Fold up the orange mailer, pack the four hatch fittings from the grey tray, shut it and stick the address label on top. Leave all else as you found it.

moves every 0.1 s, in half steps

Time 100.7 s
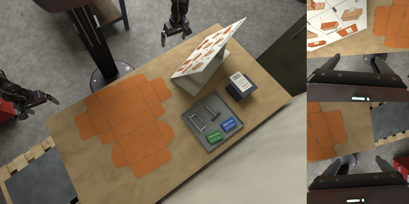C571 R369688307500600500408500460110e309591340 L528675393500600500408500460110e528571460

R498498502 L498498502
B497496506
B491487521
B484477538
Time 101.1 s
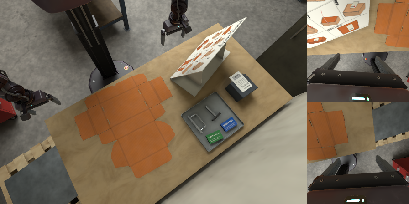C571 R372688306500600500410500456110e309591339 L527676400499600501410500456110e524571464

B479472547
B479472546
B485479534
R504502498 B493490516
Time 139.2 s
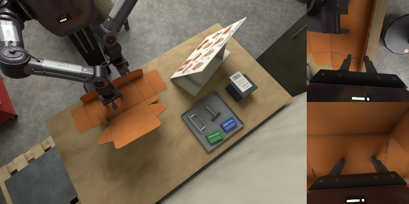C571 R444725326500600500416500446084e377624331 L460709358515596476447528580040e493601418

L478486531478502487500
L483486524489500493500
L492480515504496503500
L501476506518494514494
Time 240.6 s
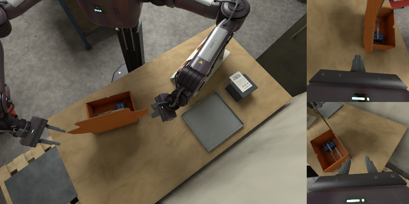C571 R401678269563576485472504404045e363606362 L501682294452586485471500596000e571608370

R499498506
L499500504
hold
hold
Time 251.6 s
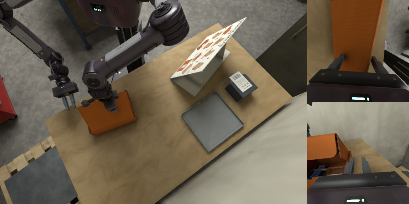C571 R393696306534518408406503466022e329633404 L450691314497600508463491592084e513590340

R420474492518506502500 L498524514472500489500
R428468505525508503500 L496530517468500488500
R433464512529508504500 L496532517468500488500
R437464516533508504500 L496532517472500489500
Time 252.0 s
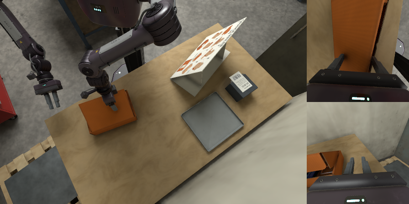C571 R377689307528536411404507472022e323622419 L449697317507599485463517591085e507590340

R447468513529508502500 L496530519488500498500
R459476511522506501500 L495528523506500503509e494514497
R481486506512504502500 L495524523523500509500
L495518521534500514500
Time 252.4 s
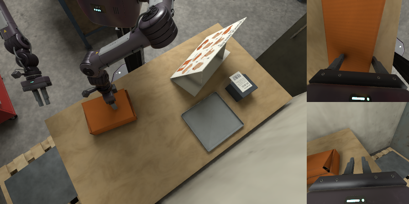C571 R369685309524548416403509478022e322617429 L447702321504600491463510592090e505592339

R502498502 L496518519532500514500
L500516512526500511500
L499510510517500506500
hold
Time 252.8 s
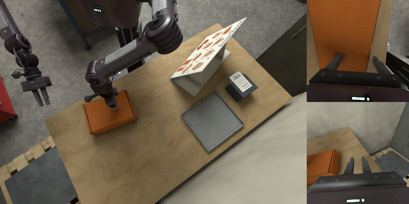C571 R369685309524548416403509478022e322617429 L446705322498600505462494592095e509597338

hold
hold
hold
R504498500
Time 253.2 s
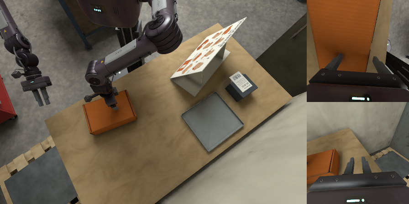C571 R369685309524548416403509477022e322617429 L446705322498600505462494592095e509597338

R506498499
hold
hold
hold
R500498504504500500500 L501474506
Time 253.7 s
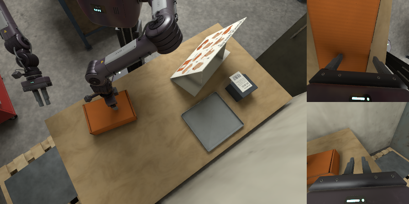C571 R370685308524548416403509478022e322617429 L446705322498600505462494592095e509597338

R499500504508502501500 L503446506500502502500
R497500504512504500500 L509430495494506503500e522456513
R495502507514504500500 L519430488489510505489e528452517
R493502507516506502500 L526440479481512506500
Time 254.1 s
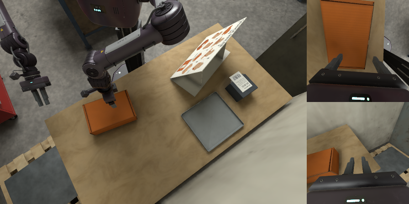C571 R368686309522555420402511481022e322617428 L448691321496600501467498594094e515588341

R491504505519506504500 L531452472475516507482
R491504505521506503500 L534456468473520509500
R491504505518506502504 L534456468471520510475
R491504507518506502500 L533454470471518508500
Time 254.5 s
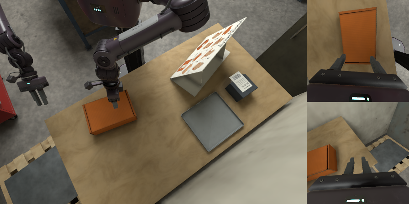C571 R366687310517567428401511487022e322616426 L455681314488597481479516596070e528581346

R491502507518506502500 L533454472471518508493
R491502507520506501500 L533454472471518510500e563488534
R491504507520506501500e502486466 L533454470471518510493e565496536
R491502505518506502500 L533454470471518510500e572520531
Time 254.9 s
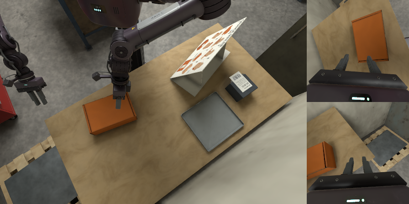C571 R364688311514576436401512492026e322614421 L461672308479591464490534593057e542579354

R491502505519506504500 L533454472471520510494e577532535
R493504507521504503500 L533454472471520508500e573536537
R491502507518506502500 L531456472473518507500e571548537
R491502509518506502500 L527462474473518509500
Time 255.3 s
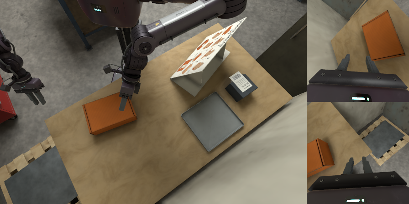C571 R361689312510585449401510499026e323612414 L468661300466578448501556583050e560587363

R489504509518506502505 L525466477471520510493
R491502507518506502500 L526466479471520510500
R491502507520506501500 L526468479471518510500
R491502507520506501500 L526468479471518510500e540556547
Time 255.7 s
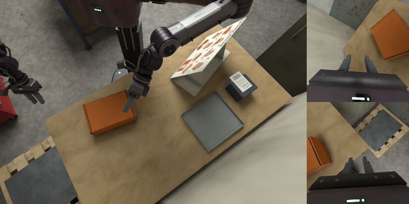C571 R358690314506592462401509505031e325610407 L474653295453562438508573568043e572598374

R491502507518506502500 L526468479471518510493
R489502507518506502500 L526466479471518510500
R489502509518506502500 L524466481471520508500
R491502509518504502500 L522466483471520508500
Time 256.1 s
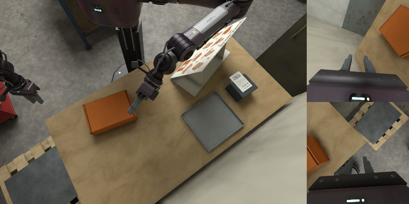C571 R356690315504596473401507510031e328608400 L479647290441547434511585551036e579608385

R489500507518504502500 L524466483471520510494
R489502507518506502500 L524466483471520510500
R491502509518506502505e521484461 L524466481469518510500
R491502509518506502500e523480461 L524466483471518510500
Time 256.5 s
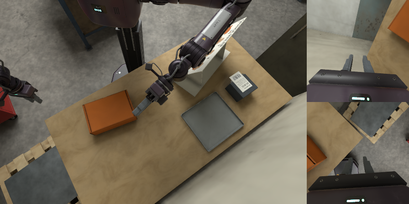C571 R354691316502599489401504515031e331606393 L485639285428525436511596526030e581612391

R491500507516504502500e524482463 L524466485473518509494
R493500509512504502500e520486469 L521472489475516507500
R495498505508504501500e517490476 L515480492481512506500
R497498504 L508486497488506503500
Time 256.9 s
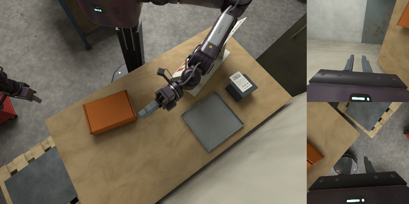C571 R352691317500600499402501519036e335603387 L490633282419510442507600506024e581613391

R499498504502500500500 L502494502496502500500
hold
hold
hold
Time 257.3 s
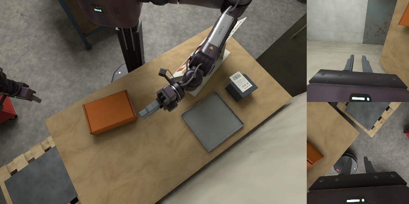C571 R352691317501600500402501519036e335602387 L490633281419508442507600505024e581613391

R500500502
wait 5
R497500504 L497498504
hold
hold
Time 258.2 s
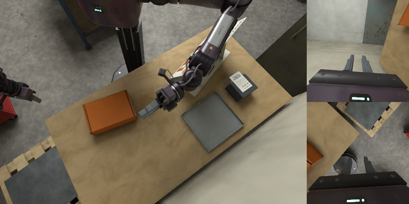C571 R352692317501600500402501519036e335603387 L490633282419508442507600505024e581613390

hold
L500498502 B499502503
B494509511
B488518522
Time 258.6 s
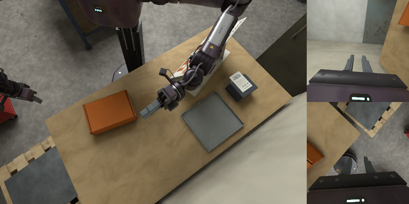C571 R354692316501600500401501517036e338603386 L492633282420509441507600505024e583613393

B481527534
L517496508500500502500 B475535544
B471542552
B467547558
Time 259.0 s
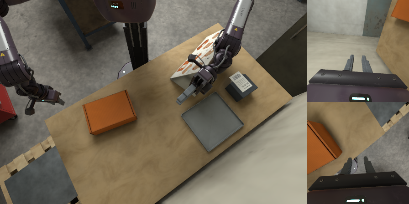C571 R387691313501600500400501504036e361602380 L529633297428509431506600506024e604613419

B464550563
B463552566
B463551566
B464550564
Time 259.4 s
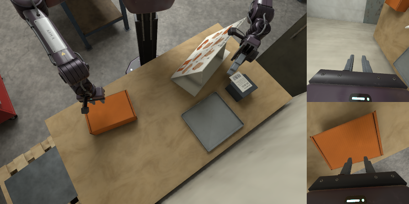C571 R432692315500600500401501487036e399603376 L574633324441509420505600507024e629613462

B466547559
B470542553
R492502499500500500500 B475535545
B481528536
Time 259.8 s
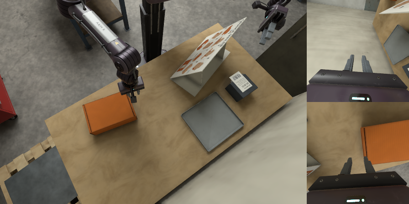C571 R476691325500600500405500469036e431603378 L615633360456508410503600508024e643613501

B487519524
B493510513
hold
R496502499
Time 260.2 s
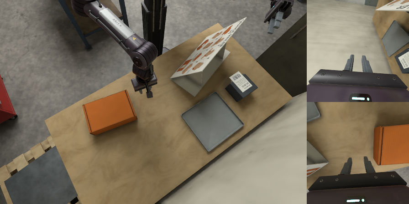C571 R491691330500600500407500463036e440603380 L627633373462508408503600508024e646612513

hold
hold
hold
hold
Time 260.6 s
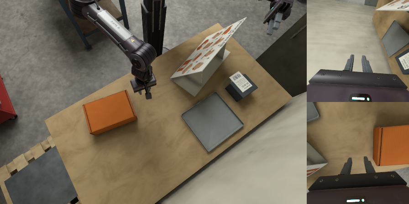C571 R490692329500600500407500463036e439603380 L626633372462509408503600508024e645613513

hold
hold
hold
L496524500
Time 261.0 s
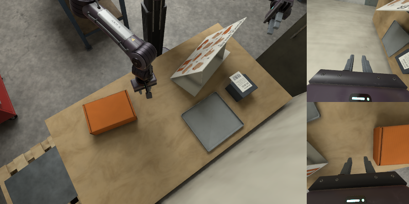C571 R490692330500600500407500463036e440603380 L626633373462509408503600508024e645613513

L496554499
Re506498497 L496578497e508506467
L495592495500502500500
L496600497
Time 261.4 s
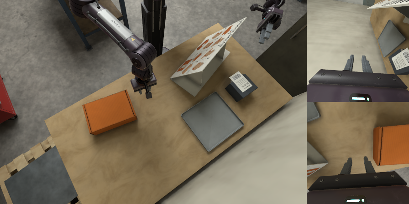C571 R490692330500600500407500463036e440602380 L625649371461509408503600508024e647614507

L496598499
L496598500
L496598502
L498598502
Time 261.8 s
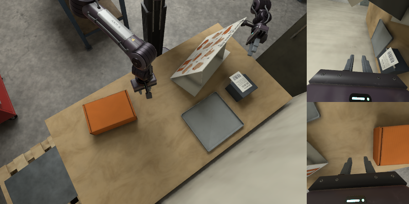C571 R490692330500600500407500463036e439602380 L625672371461509408503600508024e648619496

L498596502
L498582502
L498562502
L498532502
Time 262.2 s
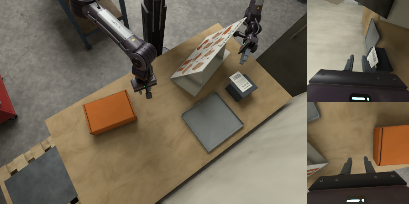C571 R490692329500600500407500463036e439602380 L625690371461509408503600508024e647628487

L498508502
hold
hold
hold
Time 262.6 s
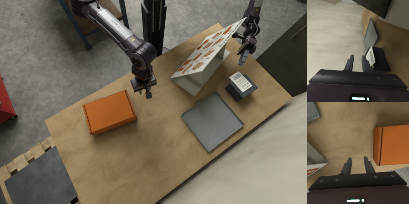C571 R490692330500600500407500463036e439602380 L625691371461509408503600508024e647629486

hold
hold
L500498502
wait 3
L500518502
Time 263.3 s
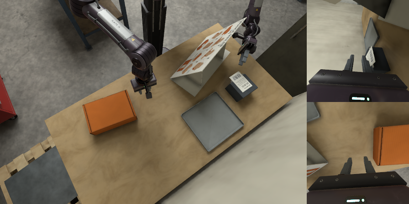C571 R490692330500600500407500463036e439602380 L625692371461509408503600508024e647629486

L500538502
L498552498
L495556493
L490546483
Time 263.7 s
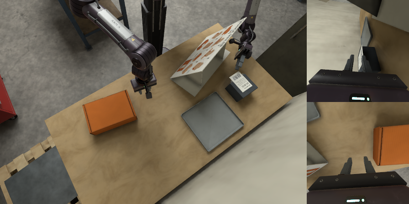C571 R490692329500600500407500463036e439602380 L625704369461509408503600508024e644636481

L485530474
L484514468
L484506466
L484502472
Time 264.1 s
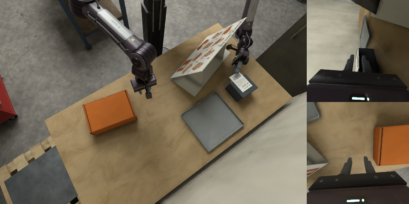C571 R490692329500600500407500463036e439602380 L622707362461509408503600508024e641642474

L487500479
L495498489
hold
hold
L500498504500500500476
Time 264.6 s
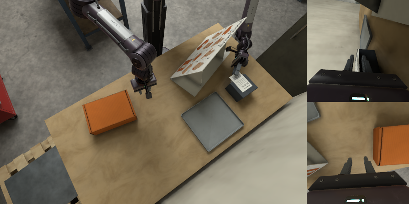C571 R490692330500600500407500463036e439602380 L621707359461509408503600508024e640643472

hold
hold
hold
hold
